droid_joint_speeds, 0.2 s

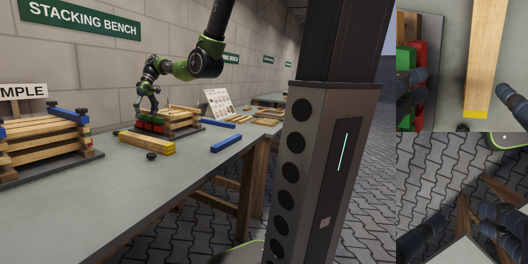R joints 40 -12 128 -31 -90 -133, 294 -475 258, 0 0 -100, 9 100 0, 34, tips 0 -26 146, 12 25 147, -12 25 147. L joints 16 13 82 -39 -104 -81, 495 408 153, 1 -2 -100, -53 85 -2, 73, tips 0 45 146, 12 -44 147, -12 -44 147. Torso joints 816. Base. Camera -494 616 354, 86 -42 -28, -43 -90 4

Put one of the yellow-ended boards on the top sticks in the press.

[-0.01, 0.01, -0.01, -0.01, 0.00, 0.01, 0.73, 0.000, 0.000, 0.000, 0.000, 0.000, 0.000, 0.000, 0.000, 0.000, 0.15, -0.14, -0.32, 0.03, 0.41, 0.22, 0.42, 0.000, 0.000, 0.000, 0.000, 0.000, 0.000, 0.000, 0.000, 0.000, 0.000, 0.000, 0.000, 0.00]
